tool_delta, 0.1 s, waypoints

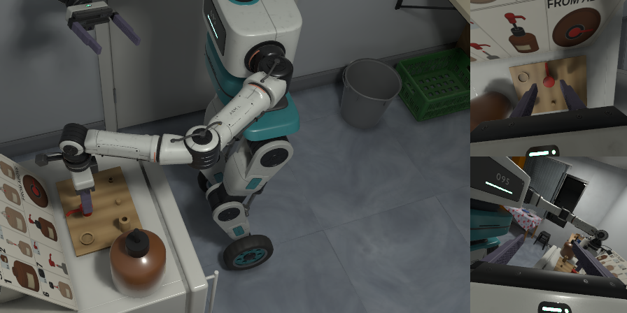R -213 1249 1327, 66 7 -75, -70 -30 -65, 128. L -265 1442 924, 0 100 0, -37 0 93, 60. Base. Camera 1522, 8 79 60, 100 -10 0

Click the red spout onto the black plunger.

R500500500 L500500502500500499500 B500500500
